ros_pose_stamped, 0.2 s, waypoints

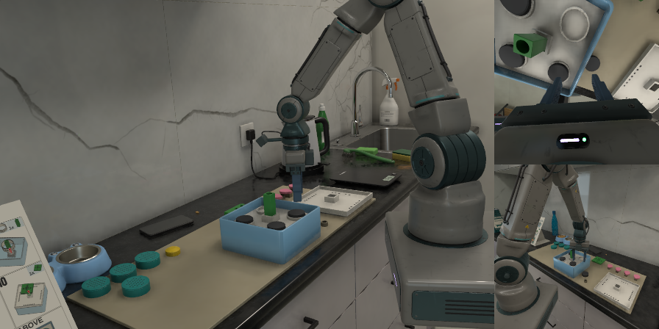R 385 -182 123, -1 0 -100, 4 -100 0, 56. Base. Camera 260 975 506, 21 -95 -25, -98 -20 -7
pose: {position: {x: 0.3851, y: -0.1824, z: 0.1232}, orientation: {x: 1.000, y: 0.022, z: -0.004, w: 0.000}}
gripper: {position: 0.0561}
base: {forward: 0.0000, left: 0.0000, turn_left: 0.000}

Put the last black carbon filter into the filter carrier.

pose: {position: {x: 0.3842, y: -0.2082, z: 0.1256}, orientation: {x: 0.982, y: 0.189, z: -0.005, w: -0.004}}
base: {forward: -0.0001, left: 0.0000, turn_left: 0.000}
